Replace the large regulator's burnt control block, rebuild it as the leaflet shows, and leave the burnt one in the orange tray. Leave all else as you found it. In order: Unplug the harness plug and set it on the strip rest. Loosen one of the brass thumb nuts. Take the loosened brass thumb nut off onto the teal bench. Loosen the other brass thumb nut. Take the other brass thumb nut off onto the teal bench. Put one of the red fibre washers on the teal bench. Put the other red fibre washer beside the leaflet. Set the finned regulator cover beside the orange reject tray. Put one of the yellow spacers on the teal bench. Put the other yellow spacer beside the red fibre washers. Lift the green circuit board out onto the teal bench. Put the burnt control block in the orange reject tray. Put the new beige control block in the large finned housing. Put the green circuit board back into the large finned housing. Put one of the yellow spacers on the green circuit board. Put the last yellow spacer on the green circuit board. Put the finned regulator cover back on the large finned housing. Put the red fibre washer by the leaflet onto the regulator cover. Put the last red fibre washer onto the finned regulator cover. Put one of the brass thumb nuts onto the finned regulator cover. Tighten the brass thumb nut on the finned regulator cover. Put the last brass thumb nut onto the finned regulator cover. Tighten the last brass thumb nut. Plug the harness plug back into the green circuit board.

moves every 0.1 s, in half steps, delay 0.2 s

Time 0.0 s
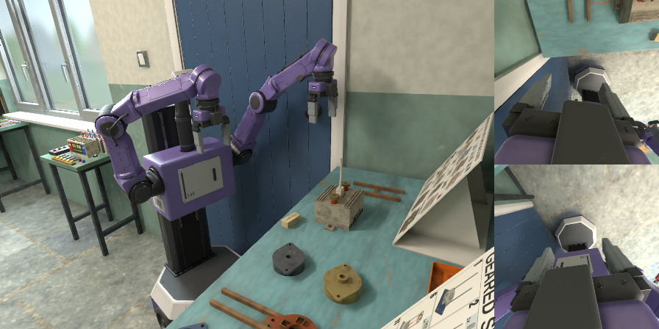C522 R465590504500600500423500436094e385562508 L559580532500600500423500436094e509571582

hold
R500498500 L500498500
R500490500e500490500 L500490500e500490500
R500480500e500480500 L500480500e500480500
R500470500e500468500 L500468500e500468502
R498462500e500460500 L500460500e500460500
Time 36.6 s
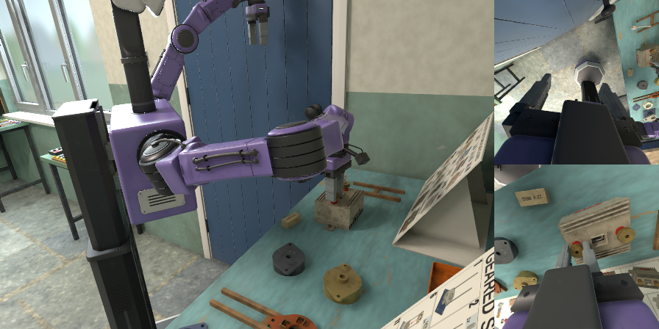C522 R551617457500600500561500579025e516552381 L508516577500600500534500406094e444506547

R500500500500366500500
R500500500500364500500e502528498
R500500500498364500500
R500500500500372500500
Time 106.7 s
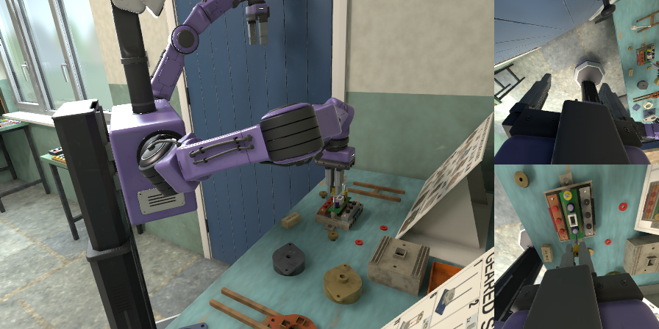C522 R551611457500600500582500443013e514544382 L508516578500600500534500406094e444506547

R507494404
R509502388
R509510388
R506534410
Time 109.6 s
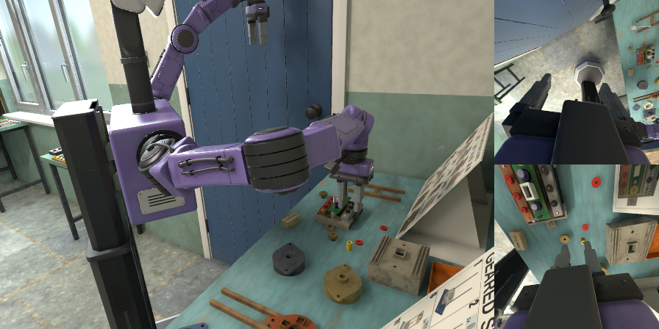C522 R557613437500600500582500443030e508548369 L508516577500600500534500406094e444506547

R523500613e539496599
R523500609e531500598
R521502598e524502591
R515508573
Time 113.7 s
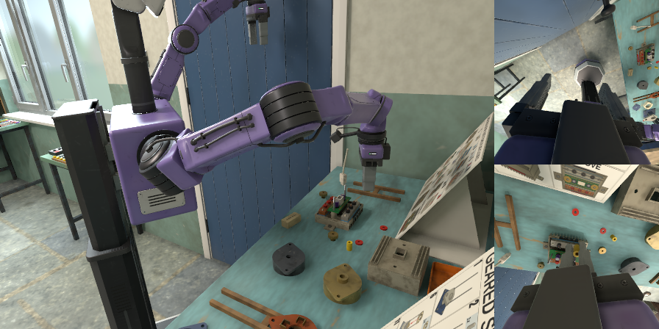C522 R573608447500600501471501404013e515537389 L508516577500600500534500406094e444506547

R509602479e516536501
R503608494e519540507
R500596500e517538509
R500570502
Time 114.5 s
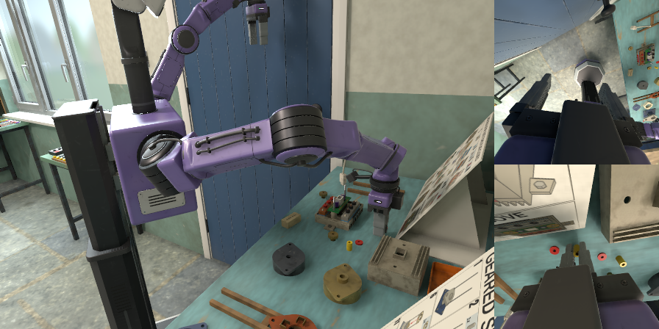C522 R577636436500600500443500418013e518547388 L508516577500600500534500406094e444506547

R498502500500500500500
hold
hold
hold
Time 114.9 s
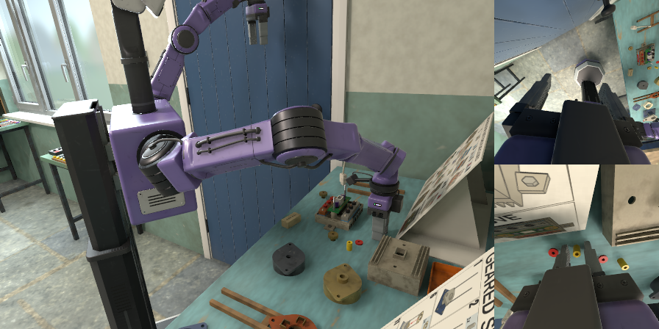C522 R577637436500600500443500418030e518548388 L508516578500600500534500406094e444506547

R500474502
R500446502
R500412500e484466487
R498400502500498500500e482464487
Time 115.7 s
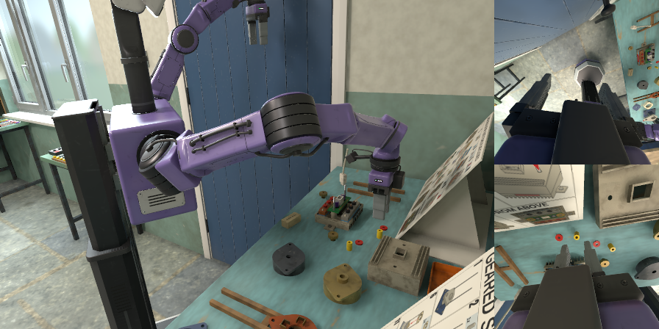C522 R576619437501600500446501416030e514540385 L508516577500600500534500406094e444506547

R452498575498384500500e512512516
R449500579500380500500e513512520
R449502577500380500500e515516523
R452500575500384500500e516516527
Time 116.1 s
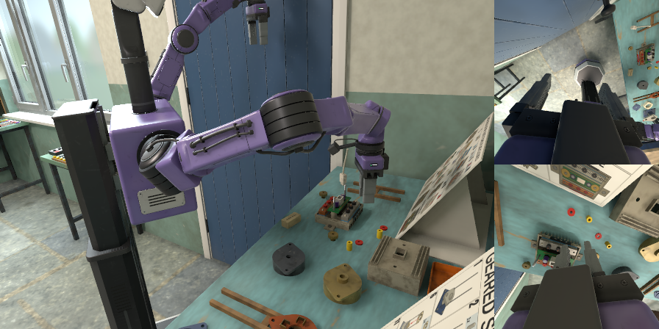C522 R569614448500600500502500400030e515540387 L508516578500600500534500406094e444506547

R460502563500402502500e512514524
R468502548500428502500e511512522
R482502527502460500500
R492500511502484500500
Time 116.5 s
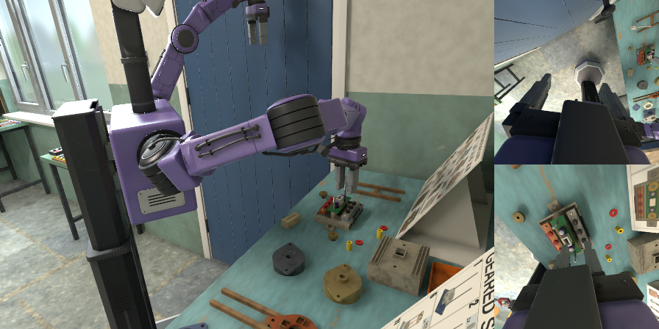C522 R560614462500600500570499429030e518543392 L508516578500600500534500406094e444506547

hold
R500500498500500500500
hold
hold
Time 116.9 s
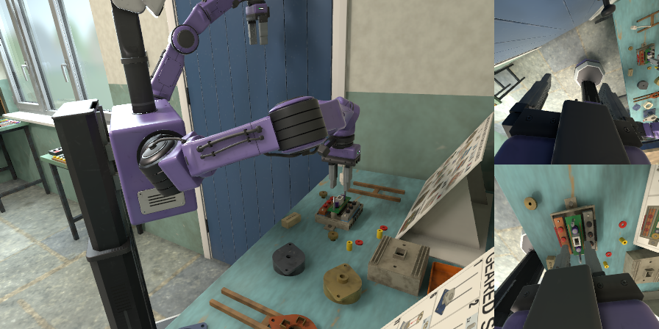C522 R558614466500600500582500443030e519544393 L508516578500600500534500406094e444506547

R500514500
R500528500
R500540500
R500542500
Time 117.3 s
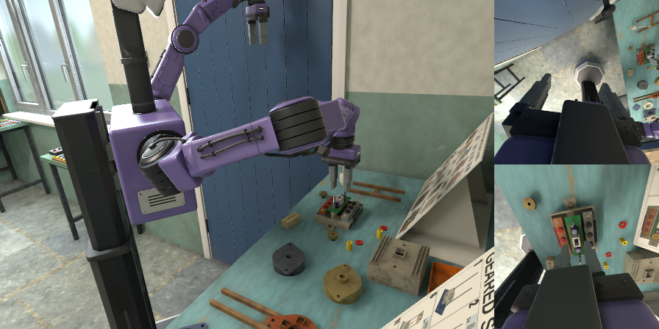C522 R558616466500600500582500443030e519544393 L508516578500600500534500406094e444506547

R500540500
R498536500
R500522500
hold
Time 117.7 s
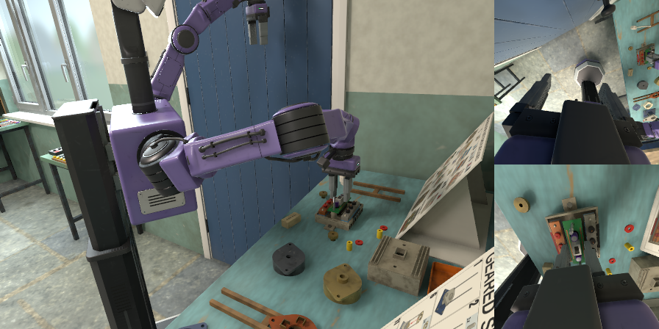C522 R558624466500600500582500443030e520547394 L508516578500600500534500406094e444506547

hold
hold
R498500500500500500470
hold
hold
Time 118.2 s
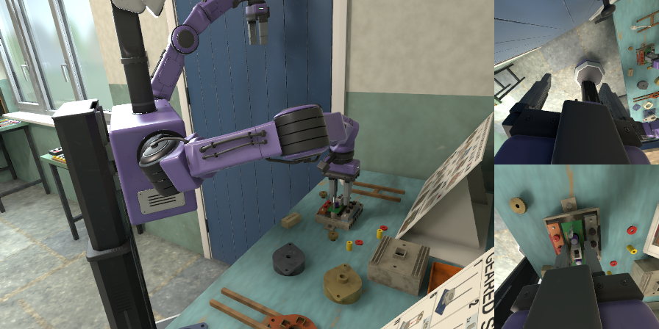C522 R558626466500600500582500443030e520548394 L508516578500600500534500406094e444506547

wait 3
R500480500
R500460500e495488495
R500444500e493482493
R500442500e493480495
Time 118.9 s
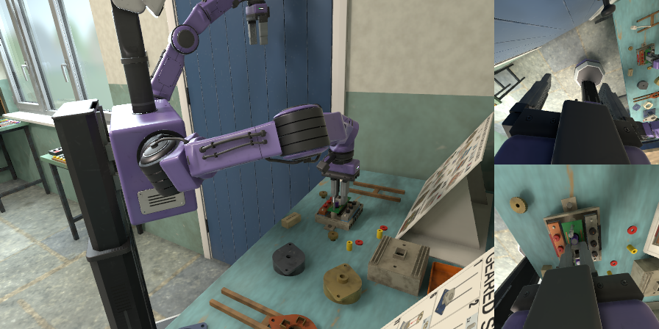C522 R558625466500600500582500443016e520548394 L508516578500600500534500406094e444506547

R498440502e492476499
R493446505
R475460520
R454478537
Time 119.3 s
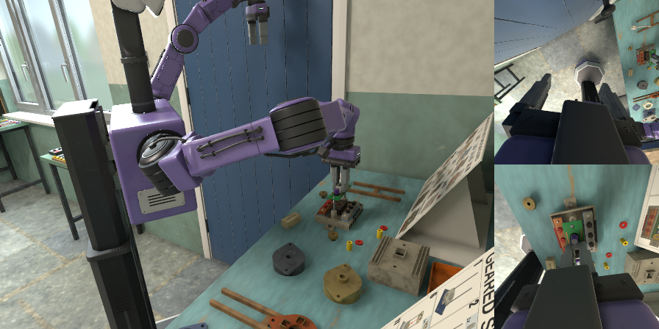C522 R558614466500600500582500443016e518544393 L508516577500600500535500406094e444506547

R432492556
R418502568e502486537
R423520563
R437544551
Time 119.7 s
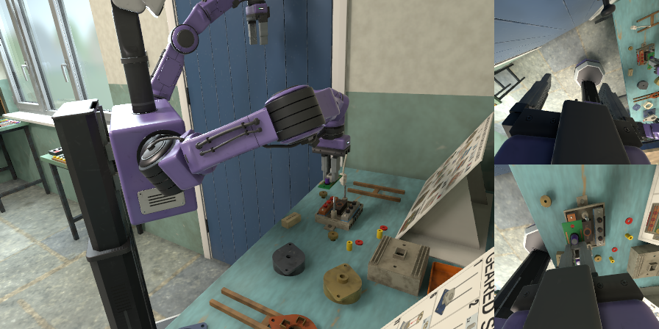C522 R550609472501600500582500442016e517539396 L508516577500600500534500406094e444506547

R463578529
R484600514e519542521
R498602502e518548513
R500590500e517548511
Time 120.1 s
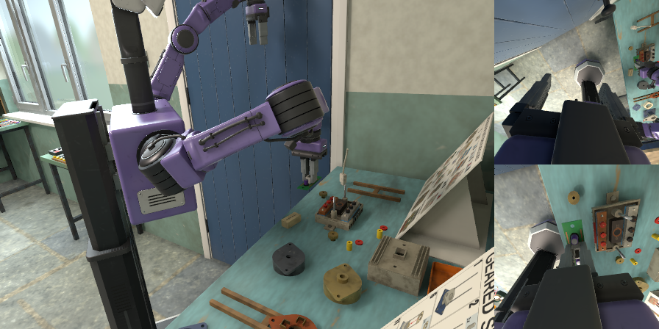C522 R538617482500600499582499443016e519539404 L508516578500600500534500406094e444506547

R500566498
R500544500
R500522498
R500508498500500500515
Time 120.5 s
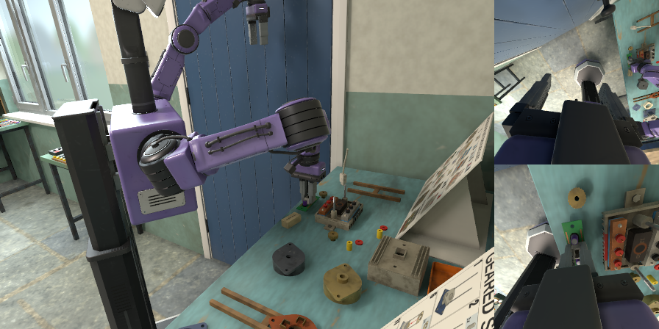C522 R537634482500600500582500443016e522548406 L508516578500600500534500406094e444506547

hold
hold
hold
hold
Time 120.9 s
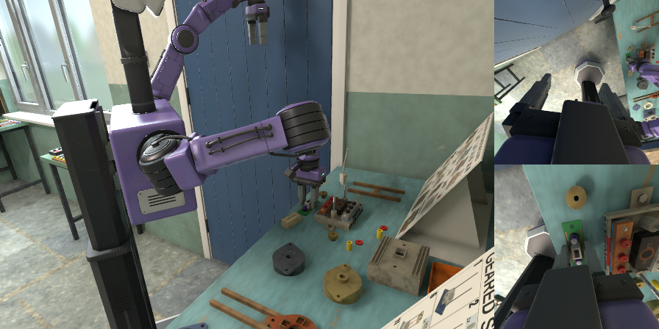C522 R537637482500600500582500443031e522549406 L508516578500600500534500406094e444506547

hold
R500476500
R500450500
R500418502e488464486
R500404498e484458483
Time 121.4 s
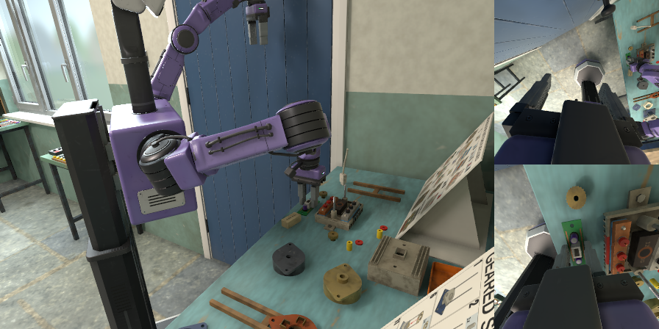C522 R538634482500600500582500443031e522549406 L508516578500600500534500406094e444506547

R512406490e483462479
R528422478e486472475
R551452457e491492466
R570478442e496508461
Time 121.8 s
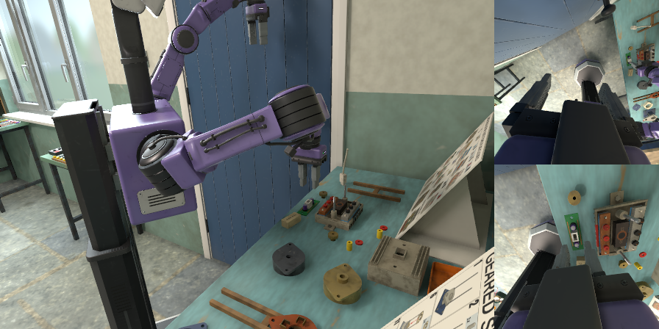C522 R539617481500600500582500443031e519541403 L508516578500600500535500406094e444506547

R577496435
R572502438
R554508454
R535512471
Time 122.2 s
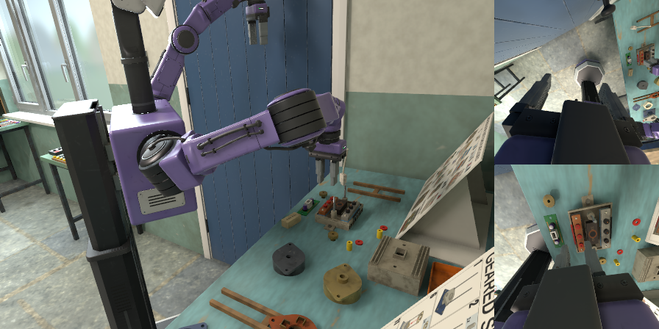C522 R552613471500600500582500443031e518541396 L508516577500600500534500406094e444506547

R516510488
hold
hold
hold
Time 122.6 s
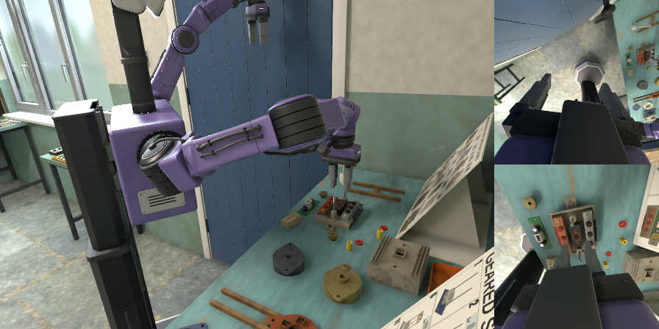C522 R558614466500600500582500443031e518543393 L508516578500600500534500406094e444506547

hold
R500518500
R500538500e506520499
R498552500e510526502
R498554500e508526501
R500552500
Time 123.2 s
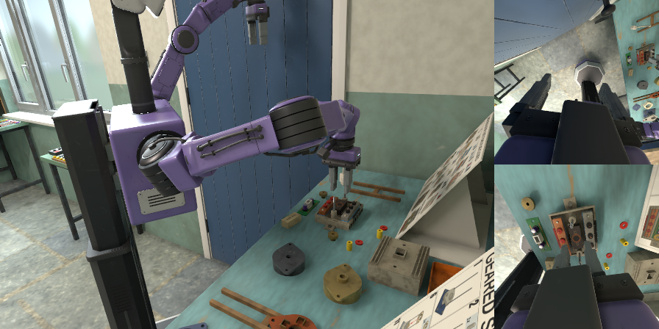C522 R558618466500600500582500443031e519545394 L508516578500600500534500406094e444506547

R500546500
R500530500
hold
hold
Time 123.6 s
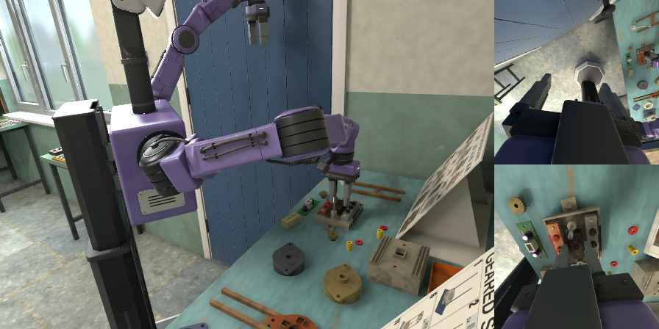C522 R558628466500600500582500443031e520549394 L508516577500600500534500406094e444506547

hold
R500498500500500500470
hold
hold
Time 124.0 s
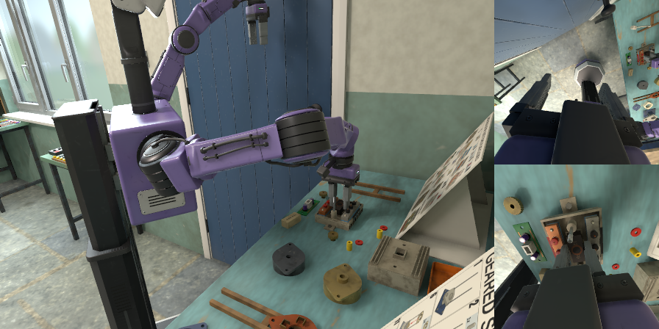C522 R558629466500600500582500443031e521550395 L508516578500600500534500406094e444506547

hold
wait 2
R500478500
R500454500
R500434500e491476491
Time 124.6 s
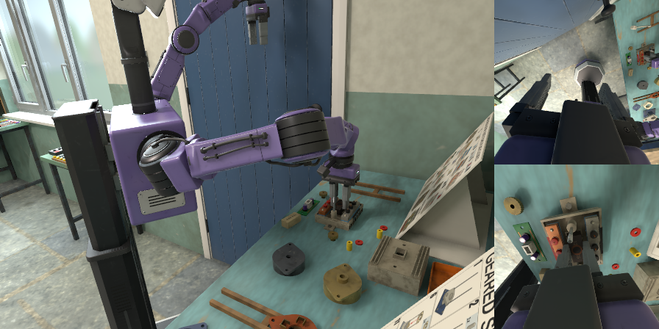C522 R558629466500600500582500443025e521550395 L508516578500600500534500406094e444506547

R498428500
R500426500
R501426496
R506432485
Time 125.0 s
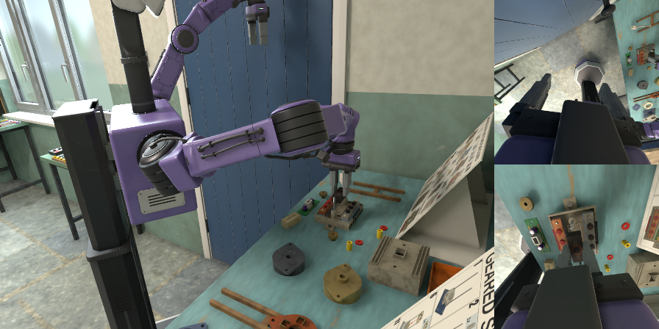C522 R558617466500600500582500443025e519546393 L508516578500600500534500406094e444506547

R513442466e486486473
R526462435e485502455
R537482409500498500500e483512443
R543496393e479518438
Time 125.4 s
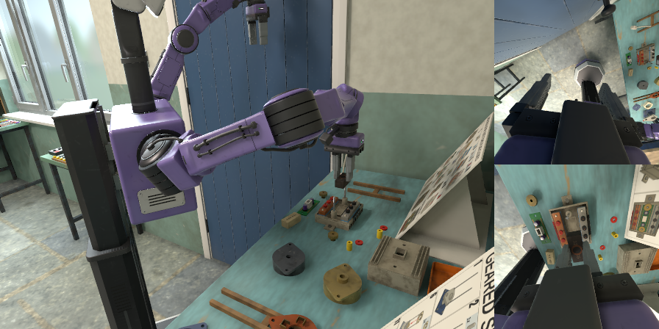C522 R559605462500600500582500443025e517540391 L508516578500600500534500406094e444506547

R544500389e479522440
R544500389498498500500
R544500387
R546500388498498500500
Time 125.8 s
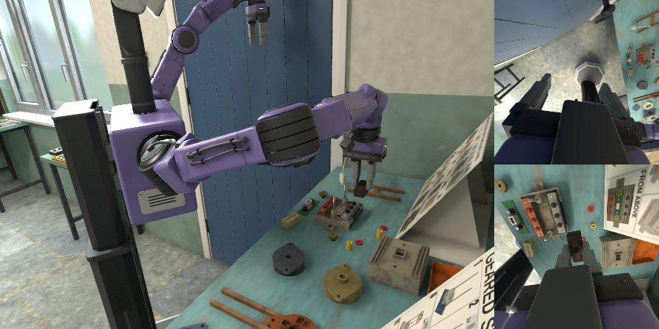C522 R568603442500600501582500443025e513544380 L508516577500600500534500406094e444506547

R546500388500498500500
R546498390e485522469
R544498387500498500500e488524474
R544500389498498500500
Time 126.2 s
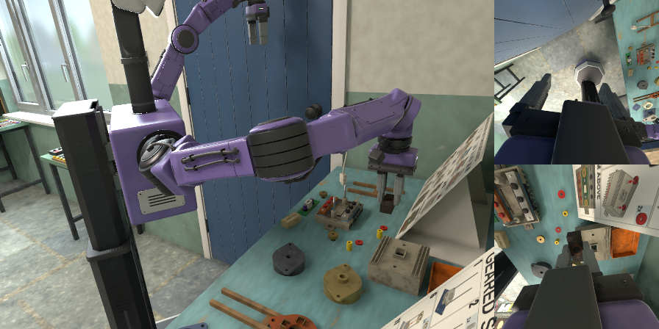C522 R576603420500600501583500445025e509547371 L508516578500600500534500406094e444506547

R544500389498498500500
R545500392
R543504395498498498500
R534518414
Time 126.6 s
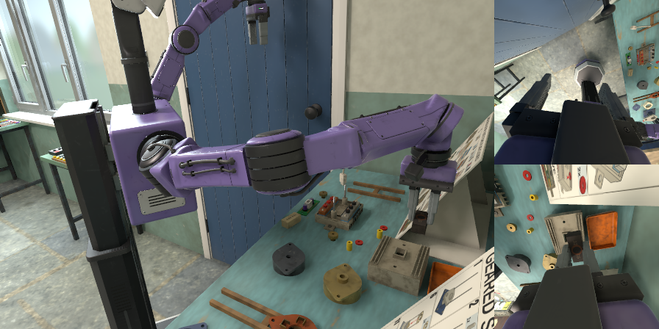C522 R585603399499600500584501446025e507550367 L508516577500600500534500406094e444506547

R524532439
R515554468
R508570485e508528499
R503570496500498500500e505530497
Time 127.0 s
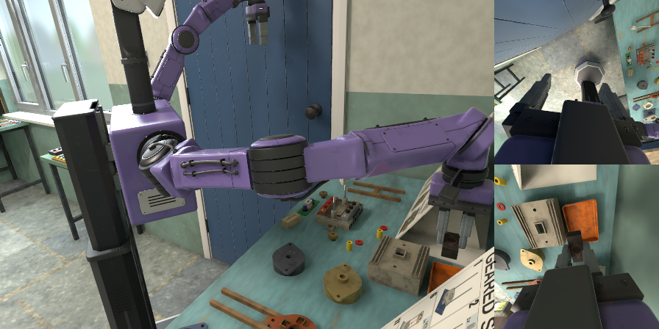C522 R591608383500600500585500447025e508552368 L508516577500600500534500406094e444506547

R500556498
R500532500
hold
hold
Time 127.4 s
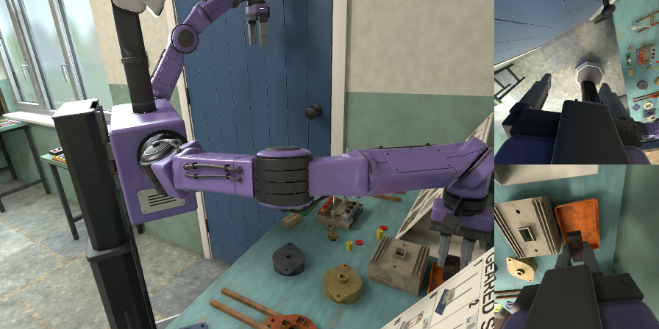C522 R592620382500600500585500447025e509557368 L508516577500600500534500406094e444506547

hold
hold
R506518499
R512536500
R510550502
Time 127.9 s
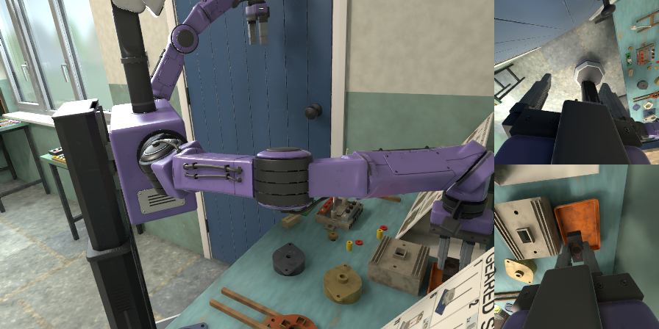C522 R592621382500600500585500447025e509558368 L508516578500600500534500406094e444506547

R506552501
R502544500
R500532500
hold
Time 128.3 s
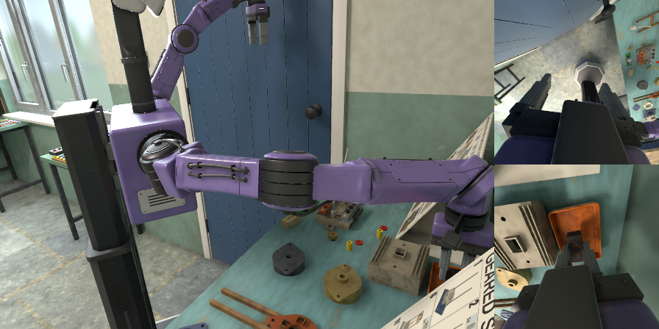C522 R594629382500600500585500447025e512560370 L508516578500600500534500406094e444506547

R500506500500500500514
R500500500500500500509
hold
hold
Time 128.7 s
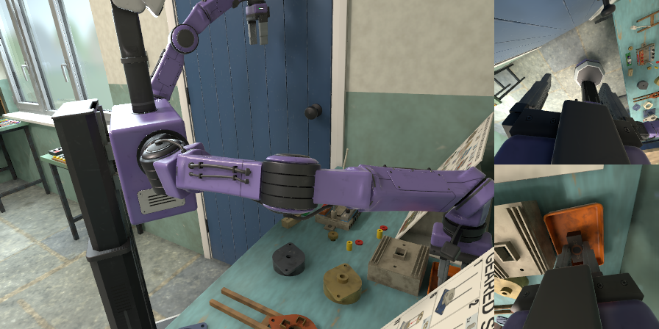C522 R594633382500600500585500447025e512562371 L508516577500600500534500406094e444506547

hold
hold
R500472500
R500442500
R498410502
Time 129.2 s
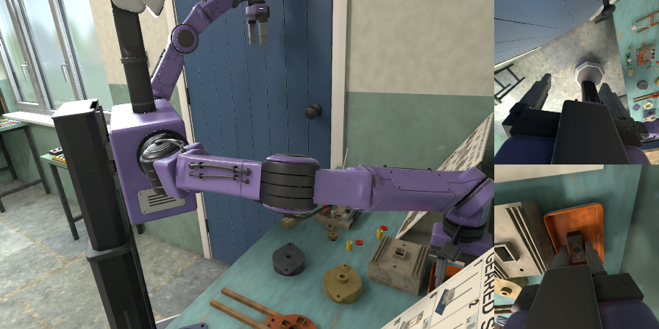C522 R594633382500600500585500447034e512562371 L508516577500600500534500406094e444506547

R493400507500500500506
R478414523500502500500e481474481
R459440542500504500500e472484469
R439472563500506500500e467492462
